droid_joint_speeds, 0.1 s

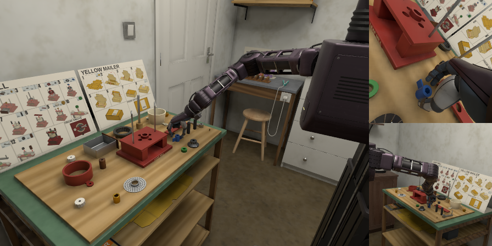R joints 81 33 -118 84 41 -32 71, 578 -107 42, 1 2 -100, 96 29 2, 35, tips 12 16 104, 20 63 105, 5 62 105, -9 34 55, -18 33 49. Torso joints 709. Base. Camera 173 669 523, 39 -81 -43, -89 -45 5

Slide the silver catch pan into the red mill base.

[0.31, 0.03, -0.16, 0.21, 0.18, -0.06, 0.03, 0.57, 0.000, 0.000, 0.000, 0.000, 0.000, 0.000, 0.000, 0.000, 0.000, 0.000, 0.000, 0.000, -0.004, -0.001, 0.011, 0.005, 0.000, 0.000, 0.00]
